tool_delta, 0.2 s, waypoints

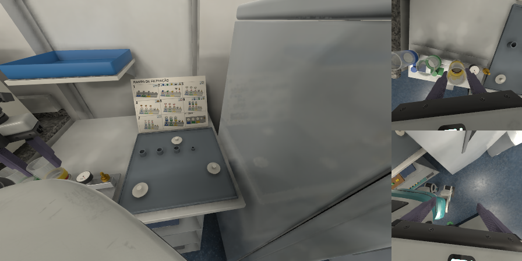R 255 193 -135, 0 100 0, 85 0 -52, 128. L -472 346 237, 0 100 -1, 87 0 48, 55. Base. Head 31 40. Camera 1372, 0 64 77, 100 0 0

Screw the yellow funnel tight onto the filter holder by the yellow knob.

R500500500 L501500507500501501490 B500500500
